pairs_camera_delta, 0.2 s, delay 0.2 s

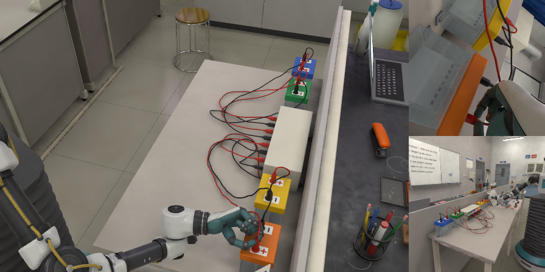R 140 269 1000, 72 51 -46, 69 -60 41, 0, tips 12 35 107, 19 53 109, 7 44 67, -10 41 60, -22 40 54. Base. Camera 1019, 0 -74 -67

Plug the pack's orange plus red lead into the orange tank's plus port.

position x=+0 y=+2 z=-1 rotation rx=+0.0 ry=-0.2 rz=+0.3 thumb thumb_x=+7 thumb_y=+12 thumb_z=-6 index index_x=+3 index_y=-12 index_z=-7 middle middle_x=+0 middle_y=+0 middle_z=-2 ring ring_x=+0 ring_y=+1 ring_z=-2 little little_x=+0 little_y=+1 little_z=-1 | base forward=+0 left=+0 turn_left=+0.0
